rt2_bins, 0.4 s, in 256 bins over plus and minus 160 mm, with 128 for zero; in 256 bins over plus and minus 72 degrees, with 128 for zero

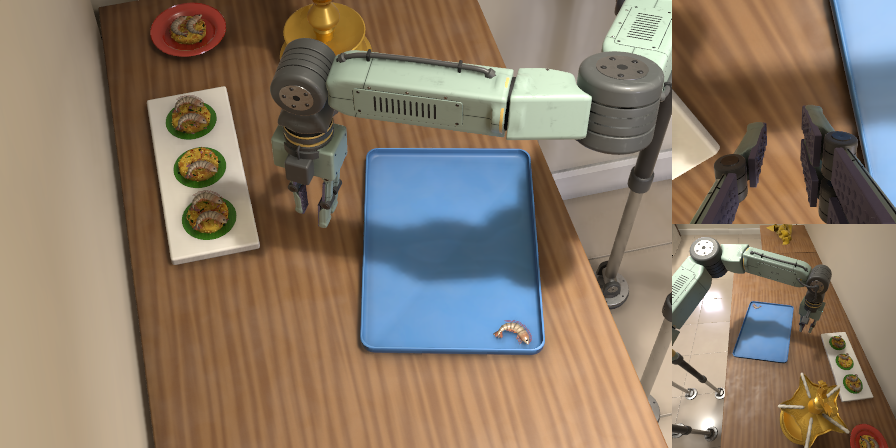R 724 239 898, 1 1 -100, -92 40 0, 25. Base. Camera 695 1162 2106, 0 -59 -81, -100 5 -4

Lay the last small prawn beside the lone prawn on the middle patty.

0 54 179 126 128 128 183 201 128 128 128
